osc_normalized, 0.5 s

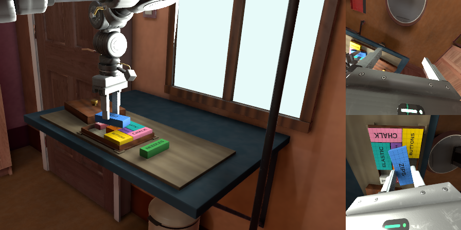R 509 -255 89, 0 0 -100, -100 1 0, 39. L 315 34 338, 0 0 -100, 0 100 0, 110. Camera -203 -779 407, 86 38 -34, 42 -90 5

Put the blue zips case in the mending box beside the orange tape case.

[-0.092, 0.218, -0.065, -0.005, -0.002, -0.359, 0.34, 0.000, 0.000, 0.000, 0.000, 0.000, 0.000, -1.00]
